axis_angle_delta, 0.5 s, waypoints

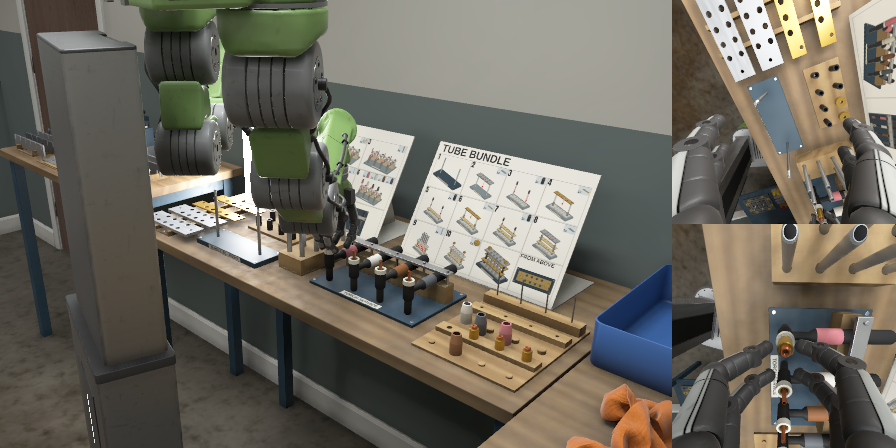R 395 230 956, 0 0 -100, 94 33 0, 24, tips 18 -19 147, 18 20 147, -18 19 147, -18 -19 147. L 301 588 1069, 0 0 -100, 100 -9 0, 126, tips 18 74 147, 18 -74 147, -18 -74 147, -18 74 147. Base. Camera -263 -995 1529, 44 82 -35, 88 -48 0

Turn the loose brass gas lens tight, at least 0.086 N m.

right position: 1.4 1.6 0.0; rotation: 0.00 0.00 1.00 68.2; gripper: 2.3; thumb: 0.0 0.0 0.0; index: 0.0 0.0 0.0; middle: 0.0 0.1 0.0; ring: 0.0 -0.1 0.0
left position: 0.0 0.0 0.0
base: 0.0 0.0 0.0
